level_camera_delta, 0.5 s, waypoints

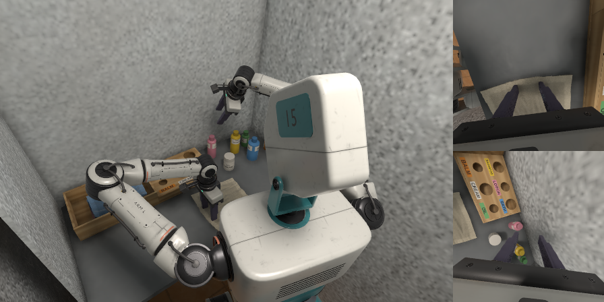R -3 607 915, -30 86 42, -10 -46 88, 54. L -32 850 604, 4 100 3, -58 0 81, 54. Base. Camera 1666, 3 66 75, 100 -4 0

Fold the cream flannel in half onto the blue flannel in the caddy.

R500500500500500500500 L469503478497501504500 B500500500
